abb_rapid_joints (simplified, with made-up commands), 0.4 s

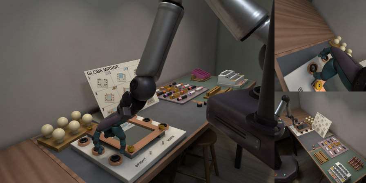R joints -50 46 23 115 40 -23 -46, 225 455 67, 0 0 -100, 44 90 0, 58, tips 14 10 124, 24 82 126, 7 83 125, -10 41 60, -22 40 54. Torso joints 732. Base. Camera -334 486 436, 93 -22 -31, -25 -97 -6
MoveAbsJ [-49.9,46.3,23.1,115.4,40.2,-22.8,-46.0], v10, fine, tool0;
g_MoveTo 58.0;
Set_thumb [14.5,9.8,124.5];
Set_index [24.0,82.4,125.5];
Set_middle [6.6,83.2,125.3];
Set_ring [-10.1,41.2,60.0];
Set_little [-21.8,39.6,53.6];
Set_torso [731.8];
Set_base [0.0,0.0,0.0];

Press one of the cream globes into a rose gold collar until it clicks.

MoveAbsJ [-66.2,47.0,-3.1,96.7,60.1,-1.2,-55.3], v300, fine, tool0;
g_MoveTo 57.1;
Set_thumb [15.4,10.8,124.5];
Set_index [24.0,82.9,125.5];
Set_middle [6.0,82.7,125.9];
Set_ring [-10.1,39.2,64.0];
Set_little [-21.4,39.4,59.8];
Set_base [0.0,-0.1,0.0];
